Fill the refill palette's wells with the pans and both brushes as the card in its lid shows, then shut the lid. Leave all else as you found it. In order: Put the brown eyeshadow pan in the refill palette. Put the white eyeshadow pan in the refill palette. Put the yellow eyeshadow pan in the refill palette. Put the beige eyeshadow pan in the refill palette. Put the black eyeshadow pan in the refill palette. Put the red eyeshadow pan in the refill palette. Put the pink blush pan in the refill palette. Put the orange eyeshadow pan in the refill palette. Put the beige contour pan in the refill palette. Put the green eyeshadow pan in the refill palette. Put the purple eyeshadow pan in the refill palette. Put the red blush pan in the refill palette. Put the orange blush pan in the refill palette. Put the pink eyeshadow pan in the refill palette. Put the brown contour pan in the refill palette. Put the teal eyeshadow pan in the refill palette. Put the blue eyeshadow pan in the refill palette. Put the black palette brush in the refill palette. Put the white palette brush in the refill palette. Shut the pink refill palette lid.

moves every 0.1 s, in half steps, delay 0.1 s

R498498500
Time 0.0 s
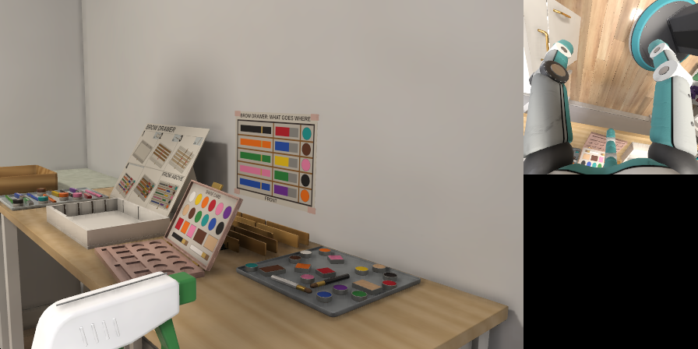C509 R355534391500600500498500600158t500410647i585472647m553573647r447573647l415472647e308386421

Ri502499499l498499499
Ri510497495l490497495
Ri519494489l481494489
Ri518494489l482494489
Ri516495489l484495489
Ri513496490l487496490
hold
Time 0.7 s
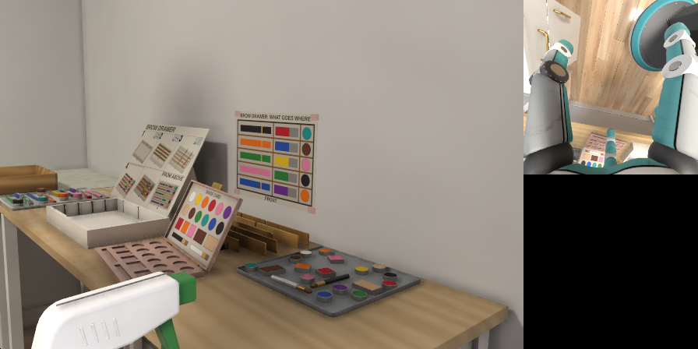C509 R355534391500600500498500600158t500410647i604466636m553573647r447573647l396466636e308386420

hold
hold
B501499501
B505498502
B510496504
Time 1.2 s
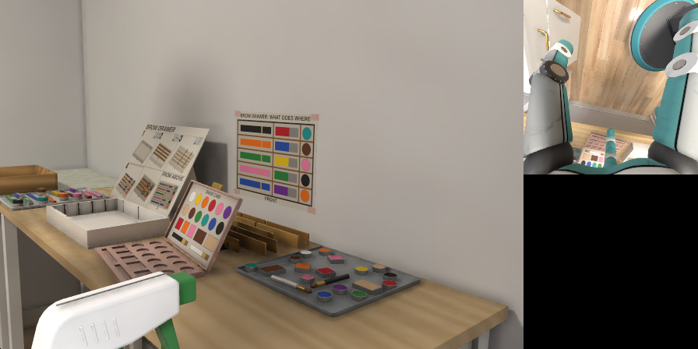C509 R356534391500600500498500600158t500410647i613463629m553573647r447573647l387463629e308386420

B515493507
B519491509
B524489511
B528487513
R500500500 B532485515
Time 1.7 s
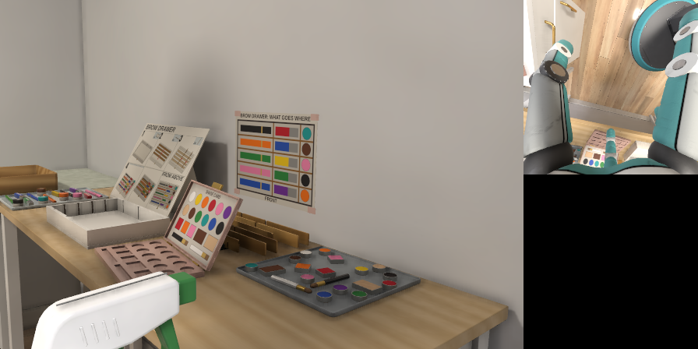C509 R368534390500600500494500600158t500410647i613463629m553573647r447573647l387463629e318386418

B536484517
B540483518
B543481519
B545480521
B548479523
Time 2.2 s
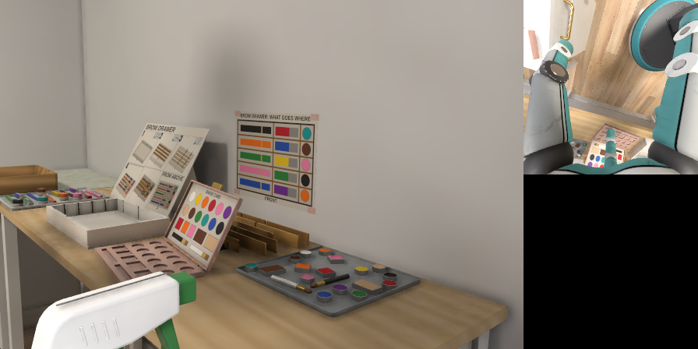C509 R394534390500600500487500599158t500410647i613463629m553573647r447573647l387463629e341386415

B550478523
B552477524
B553476524
B554476525
B554476525
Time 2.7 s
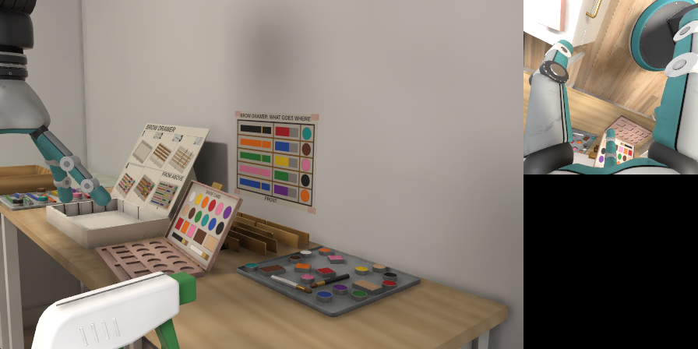C509 R428534393500600500478500598158t500410647i613463629m553573647r447573647l387463629e373386413

B554476525
B553477525
B552477524
B551478523
B549478523
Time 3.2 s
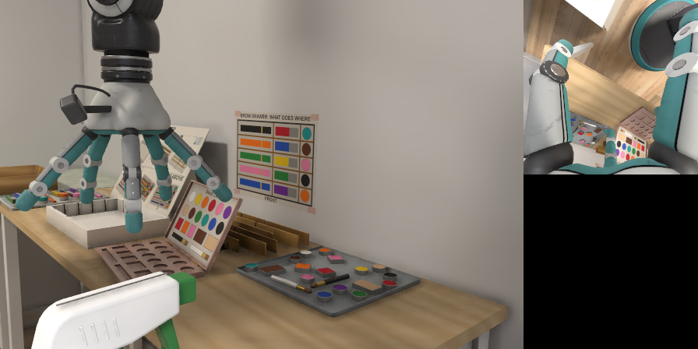C509 R463534399500600500469500595158t500410647i613463629m553573647r447573647l387463629e406386413

B547479522
B544480520
B541482519
B538483518
B534485516
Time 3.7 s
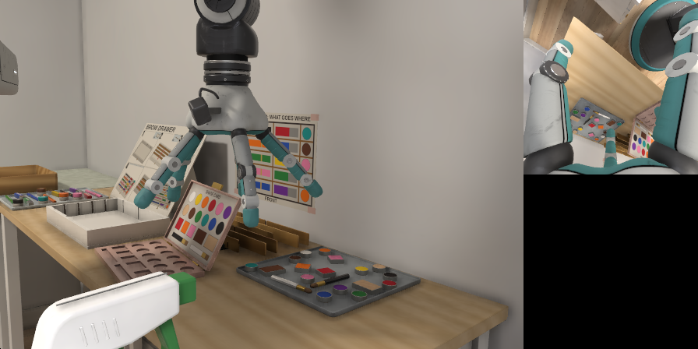C509 R492534406500600500462500592158t500410647i613463629m553573647r447573647l387463629e434386416

B530487514
B526488512
B521490510
B516492507
B512495505
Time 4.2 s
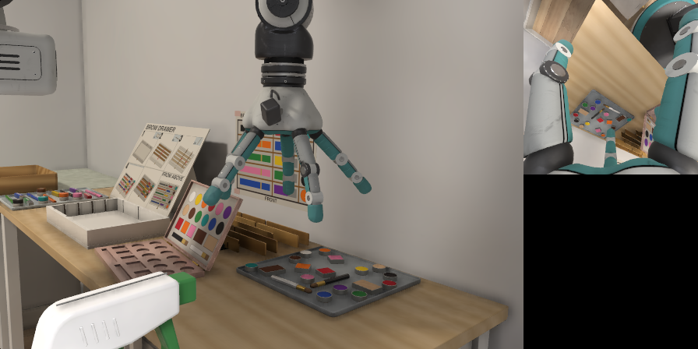C509 R508534412500600500457500590158t500410647i613463629m553573647r447573647l387463629e452386420

B507497504
hold
hold
hold
hold
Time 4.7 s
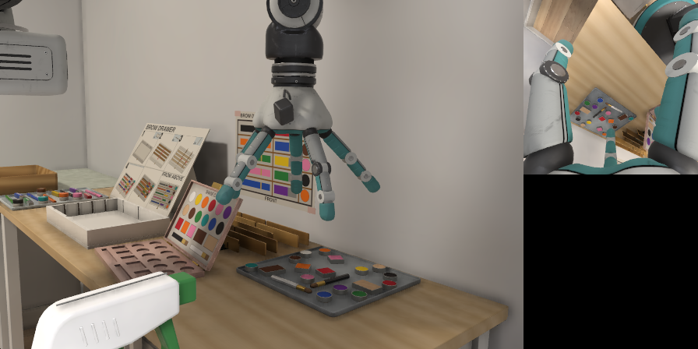C509 R511534413500600500456500590158t500410647i613463629m553573647r447573647l387463629e456386420

R500500504500502500500
R504502522500508500500
R508502547500516500500
R511504569500526500500
R514506584500532498500
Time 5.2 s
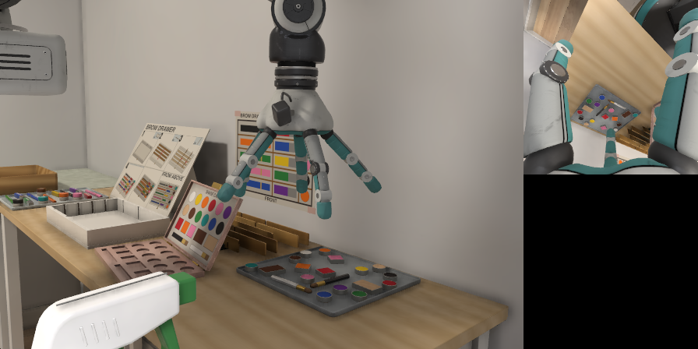C509 R512535420500600500465500594158t500410647i613463629m553573647r447573647l387463629e457387423

R518506590500532498500
R516508590502532500500
R516508588502532500500
R516506586500532500500
R515506578500528500500
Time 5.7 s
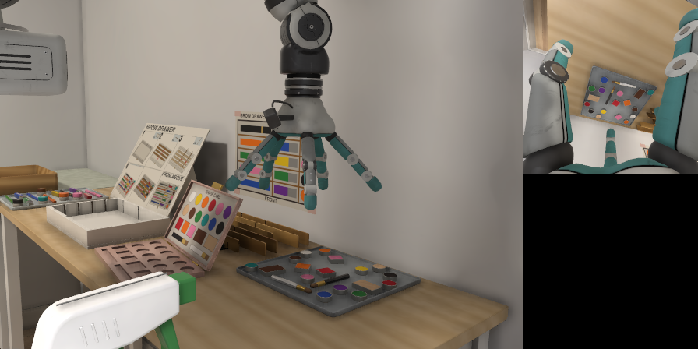C509 R518537445500600499496501600158t500410647i613463629m553573647r447573647l387463629e460390436

R512504563502524498500
R506502543502516498500
R504500524502510500500
R501500510
hold
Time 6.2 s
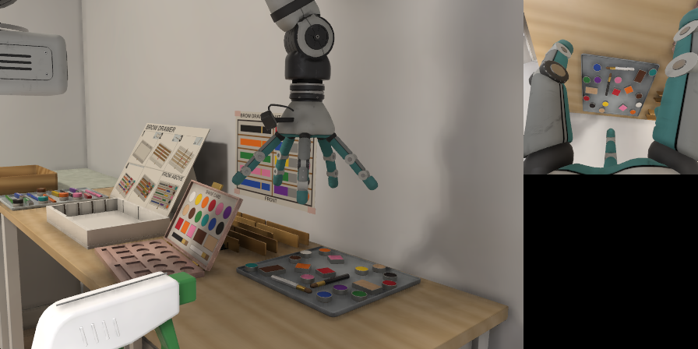C509 R520539459500600500513500599158t500410647i613463629m553573647r447573647l387463629e462393444

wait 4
R498498498
hold
R498496498
hold
R498498498
hold
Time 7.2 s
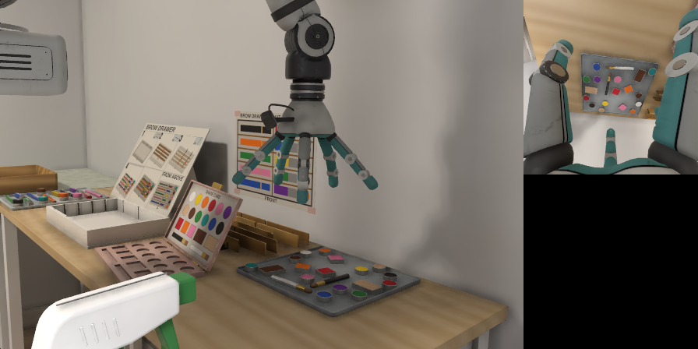C509 R520538459500600500513500599158t500410647i613463629m553573647r447573647l387463629e462393444

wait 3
R499498514500492500500t500504500m498497500r502497500
R499496532500482500500t500507500m496494500r504494500
R501496548500474500500t500510500m494492500r506492500
R500496560500468500500t500510500m494492500r506492500
R500494568500464500500t500509500m494492500r506492500
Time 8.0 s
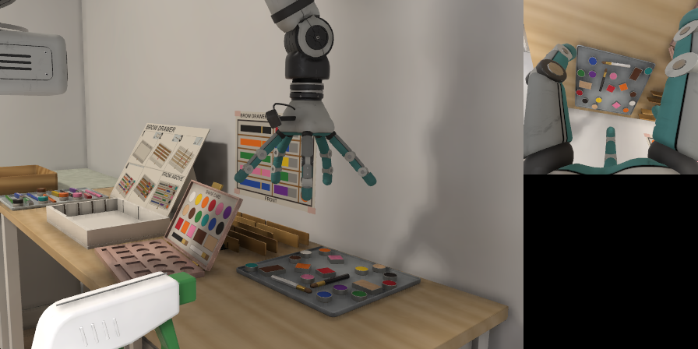C509 R521538465500600500501500600150t500417647i613463629m549567647r451567647l387463629e462394447

R501492572500462500500t500507500m494491500r506491500
R503494573502462498500t500505500m494491500r506491500
R501496572502462500500t500505500m494491500r506491500
R502494568500464500500t500506500m493491500r507491500
R502494564500466500500t500507500m493491500r507491500
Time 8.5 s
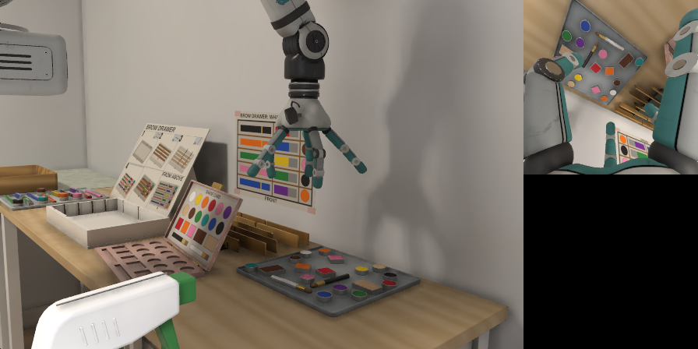C509 R521537486500600500465500594122t500428647i613463629m540554647r460554647l387463629e461397457

R501494554502470500500t500508500m493491500r507491500
R500494544502476500500t500508500m493491500r507491500
R501496532502482498500t500508500m493491500r507491500
R500498522500488500500t500508500m493490500r507490500
R499498510500494500500t500508500m493490500r507490500
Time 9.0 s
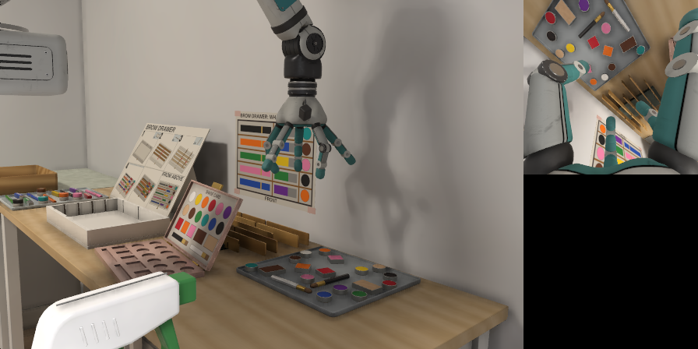C509 R522536500500600500442500581093t500440647i613463629m530542647r470542647l387463629e460401464

Rt500509500m493490500r507490500
Rt500510500m493490500r507490500
Rt500511500m493490500r507490500
Rt500512500m493490500r507490500
R500502498t500512499m496495499r504495499
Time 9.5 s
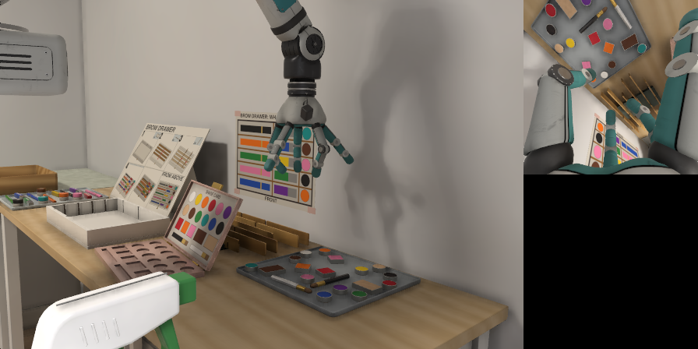C509 R522536502500600500440500580061t500454647i613463629m520528647r480528647l387463629e460401465

R500514498t500512499m496495499r504495499e502518500
R498526498t500511500m497496500r503496500e500532500
R498536496t500511500m498497500r502497500e500540500
R498544498t500502499i499500501m498497499r502497499l501500501e504544500
R498548498t500511495i496501503m493490495r507490495l504501503e506546503
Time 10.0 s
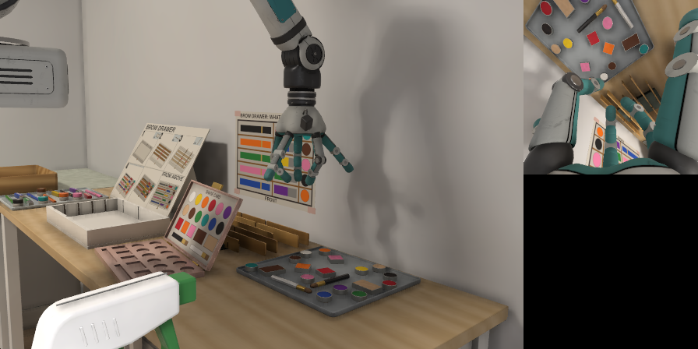C509 R522542502500600500440500580036t500471647i613463629m514520647r486520647l387463629e460407465

R500542498t500502500i499500500m500499500r500499500l501500500e504544502
R500538496i501500499m501502501r499502501l499500499e502540500
R498534496m503504502r497504502e500538500
R498532498t500505498i499500501m497496498r503496498l501500501e500538500
R498534498t500501500i500500501m501501500r499501500l500500501e500540500
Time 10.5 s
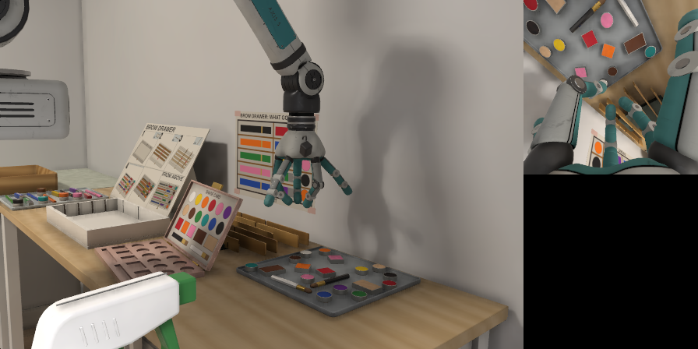C509 R522554502500600500440500580030t500475646i613463629m513518646r487518646l387463629e461418465

R498538498e500542500
R498540498i501500499l499500499e502544500
R500538498t500499501m501502501r499502501e502542500
R500538498e502542500
R498538498i503499497l497499497e502542500
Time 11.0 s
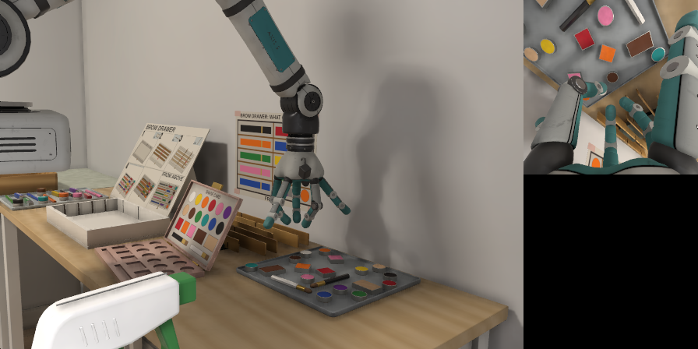C509 R522565502500600500440500580030t500477646i611464631m514519646r486519646l389464631e461430465

R498536498e500540500
R500536498e500540500
R500536496e500540500
R498528496e498536498
R498516498e496526498
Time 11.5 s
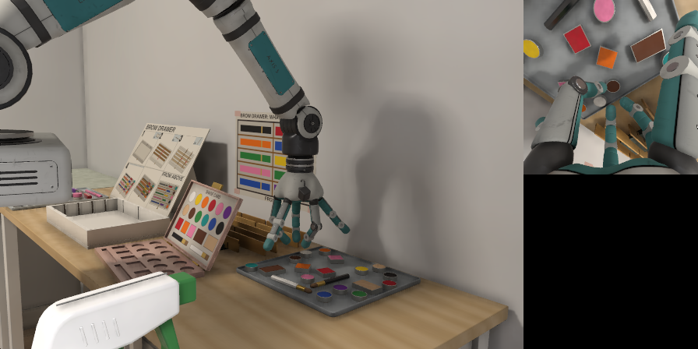C509 R522576502500600500440500580031t500476647i611464631m514519647r486519647l389464631e461441465

hold
hold
hold
hold
hold
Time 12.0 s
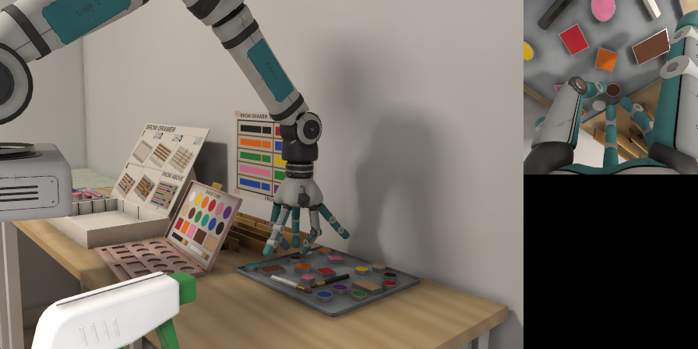C509 R522578502500600500440500580031t500476647i611464631m514519647r486519647l389464631e460443464

hold
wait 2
R496512498
R492522495502498500500
R492520495
R498514498
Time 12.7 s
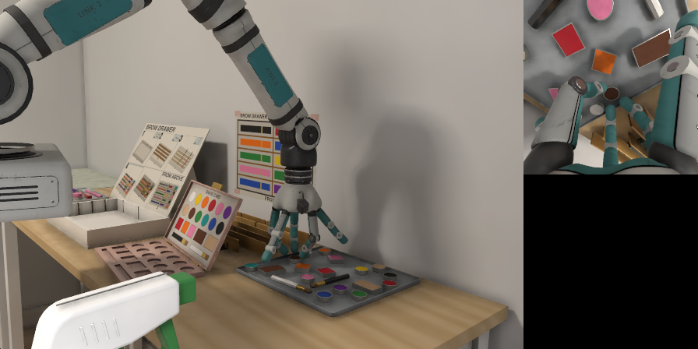C509 R521582502500600500439500579031t500476647i611464631m514519647r486519647l389464631e461445465

R498512498
R498510498t500502500i501499499m499499500r501499500l499499499
Rt500505500m497496500r503496500
R500502498t500503499i501500499m499498499r501498499l499500499
Rt500506498i498501502m497495498r503495498l502501502
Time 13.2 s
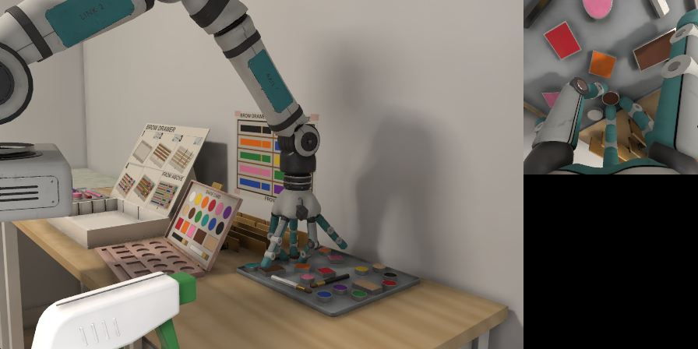C509 R521584502500600500439500579027t500479647i612463630m512518647r488518647l388463630e462446465

Ri494502505l506502505
Rt500505498m497496498r503496498
R498498498i494502505l506502505
R498486498i494502505l506502505
R498474496i494502505l506502505
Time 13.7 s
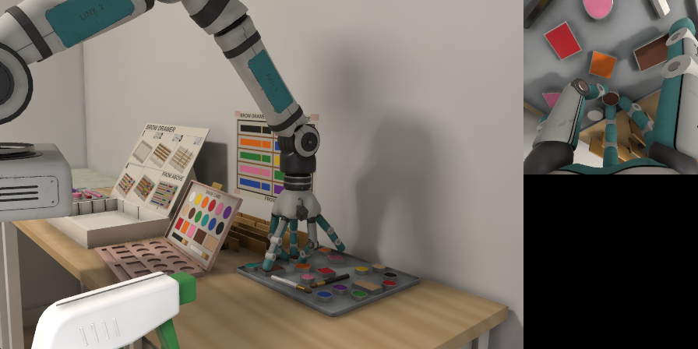C509 R521584502500600500439500579024t500480646i606465635m512517646r488517646l394465635e462446466

R492468475
R481470450500502500500i499501501l501501501
R465470424500514500500
R451472405500528500500
R433478403500534500500
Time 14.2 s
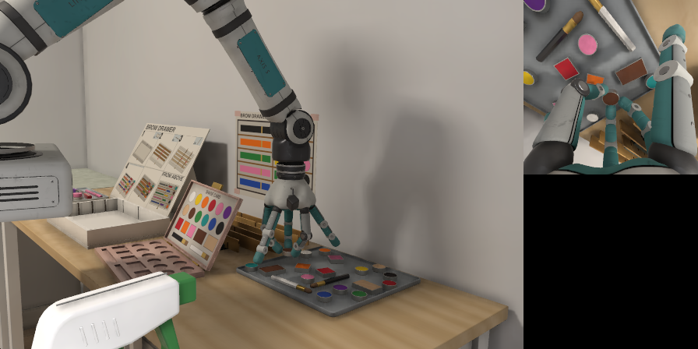C509 R515576489500600500445500584024t500480646i602467639m512516646r488517646l398467639e457438459

R418486410500536502500
R407494423500536502500
R397498440498536502500
R387500463498536502500
R381500487500536500500
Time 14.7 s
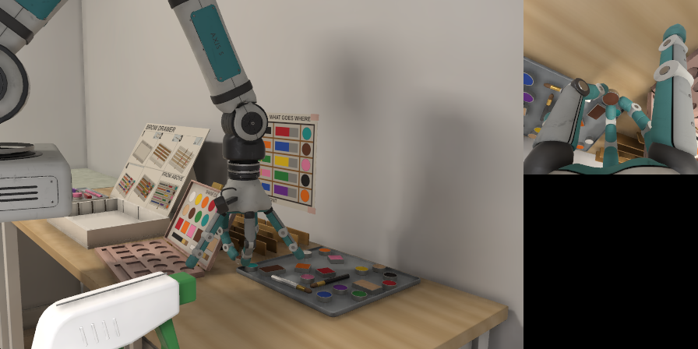C509 R490574469500600500477500597024t500480646i602467639m512516646r488517646l398467639e445424448

R382498513500536500500
R386498535500536502500
R394500556500536502500
R403500571500536502500
R414498584502536502500
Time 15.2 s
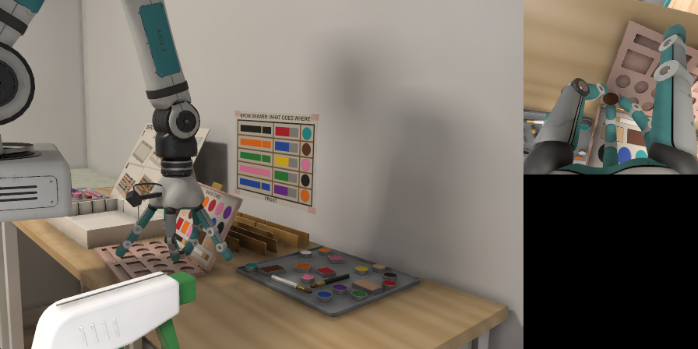C509 R459574477501600500512500599024t500480646i602467639m512516646r488517646l398467639e431417452

R423500593502536502500
R432508598502536502500
R443514597502534502500
R454518584502528502500
R467520567502522502500
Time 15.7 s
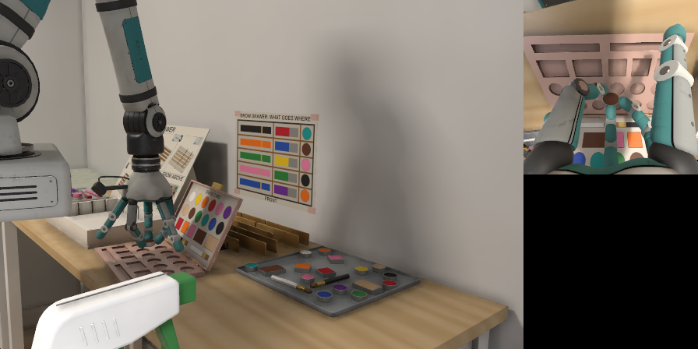C509 R440577503501600499545500590024t500480646i602467639m512516646r488517646l398467639e421420465

R480518544502514502500
R489512527502506500500
R495504514502502500500
hold
hold
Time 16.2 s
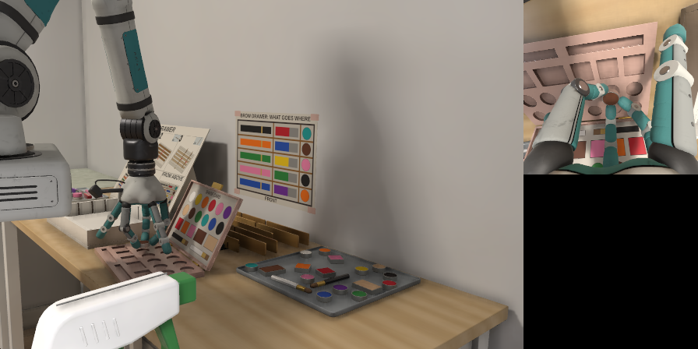C509 R436580512500600500553500585024t500480646i602467639m512516646r488517646l398467639e420424474

hold
hold
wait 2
R498504498
R498510498t500503498m498498499r502497499
R498510500t500501500m499499500r501499500
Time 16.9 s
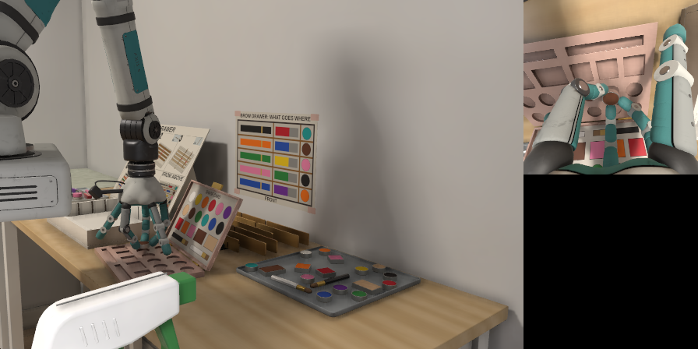C509 R436581512500600500553500585024t500480646i602467639m512516646r488517646l398467639e420424474

R498506500t500499500m500501500r500501500
hold
Rt500499500m501501500r499501500
Rt500499500r499501500
Rt500498500m502502500r498502500
R500496498t500498500
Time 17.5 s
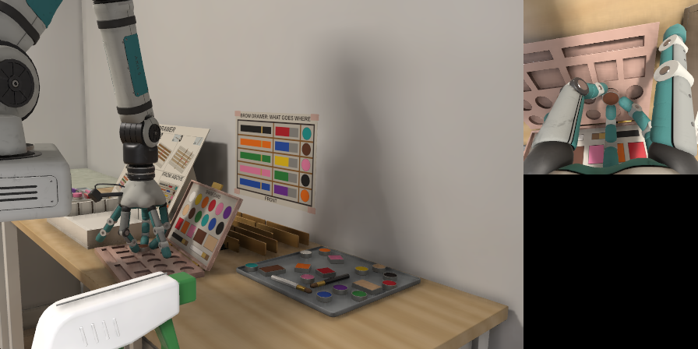C509 R436582512500600500553500585028t500479646i602467639m513518646r487518646l398467639e420426476

R500494498m501501500r499501500
Rt500498500i505498496l495498496
Rm500501500r500501500
Ri505498496r499501500l495498496
Ri504498496l496498496
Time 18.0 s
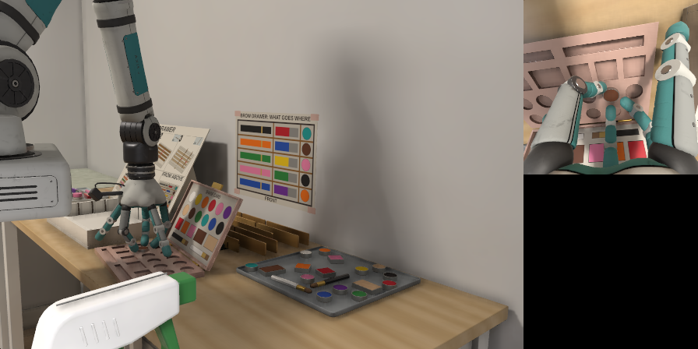C509 R436582512500600500553500585032t500476646i605466636m514519646r486519646l395466636e420425476

Ri504498496l496498496
Rm501500500
Ri504499496l496499496
Ri503499497l497499497
hold
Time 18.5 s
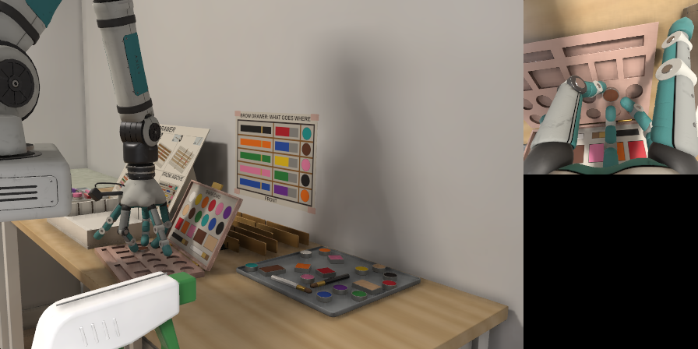C509 R436582512500600500553500585034t500475646i606465635m515520646r485520646l394465635e420425476

hold
Ri504499496l496499496
hold
hold
hold
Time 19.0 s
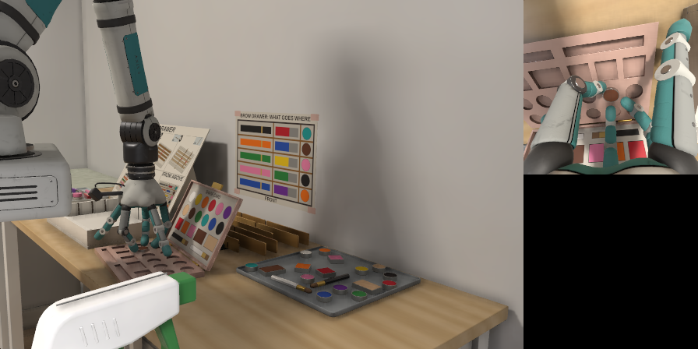C509 R436582512500600500553500585034t500475646i605466636m515520646r485520646l395466636e420425476

hold
hold
hold
hold
hold
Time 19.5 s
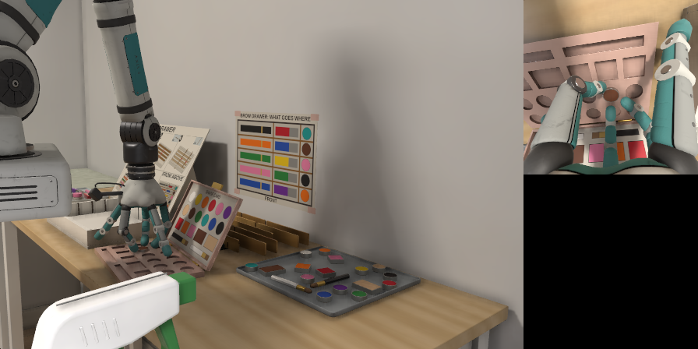C509 R436582512500600500553500585034t500475646i605466636m515520646r485520646l395466636e420425476

hold
hold
hold
hold
hold
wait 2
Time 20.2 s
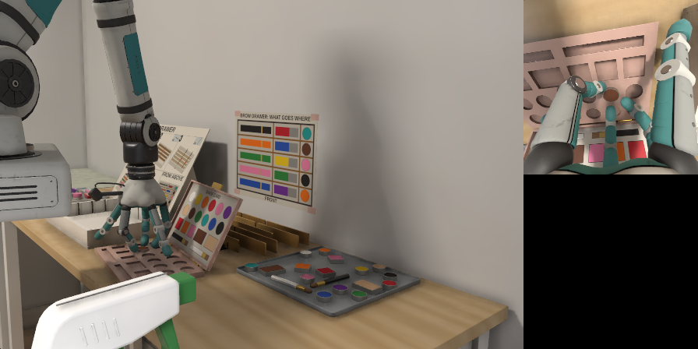C509 R436582512500600500553500585034t500475646i605466636m515520646r485520646l395466636e420425476

hold
hold
hold
hold
hold
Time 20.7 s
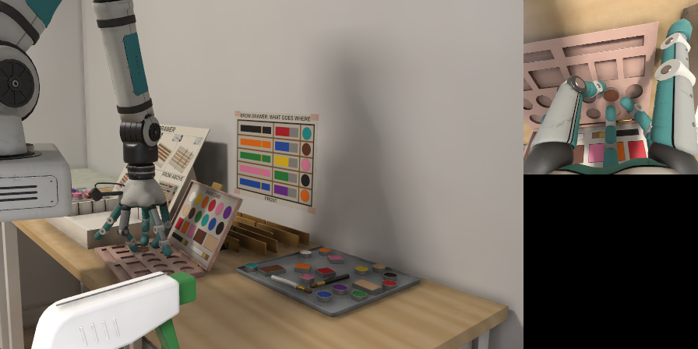C509 R436582512500600500553500585034t500475646i605466636m515520646r485520646l395466636e420425476

hold
hold
hold
hold
hold
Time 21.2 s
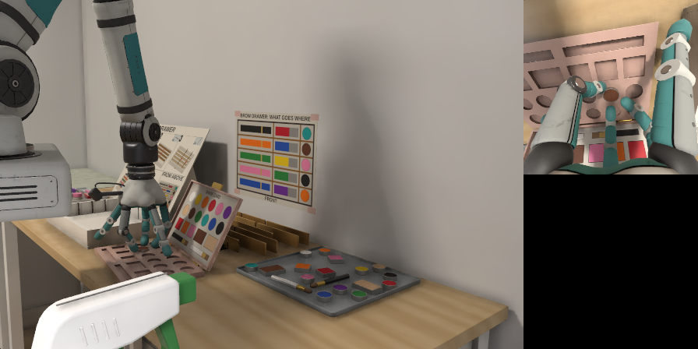C509 R436582512500600500553500585034t500475646i605466636m515520646r485520646l395466636e420425476

hold
hold
hold
hold
hold
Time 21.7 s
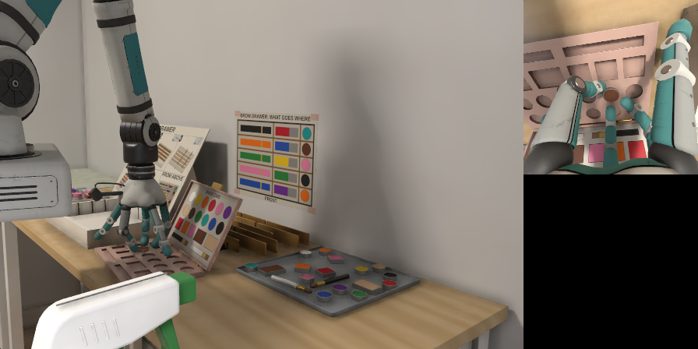C509 R436582512500600500553500585034t500475646i605466636m515520646r485520646l395466636e420425476

hold
hold
R500486496
R501474492t500501500i507498493m499499500r501499500l493498493
R510474475500496500500t500502499i507498494m499499499r501498499l493498494
